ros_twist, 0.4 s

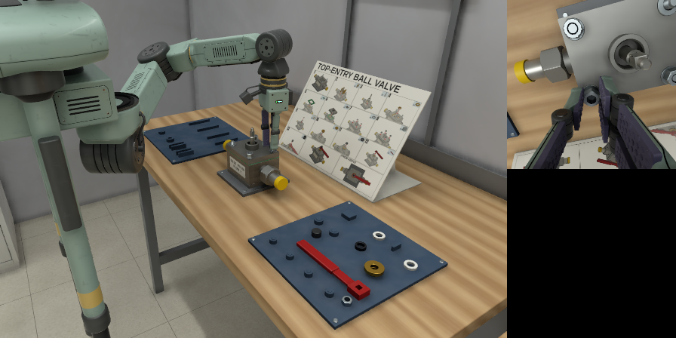R 621 -29 116, 0 0 -100, 24 97 0, 16. Base. Camera 73 -834 534, 46 76 -46, 85 -52 0

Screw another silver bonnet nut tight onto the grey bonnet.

twist: {linear: {x: 0.002, y: 0.003, z: 0.000}, angular: {x: 0.00, y: 0.00, z: -0.84}}
gripper: {position: 0.014}
cmd_vel: {linear: {x: 0.000, y: 0.000}, angular: {z: 0.000}}
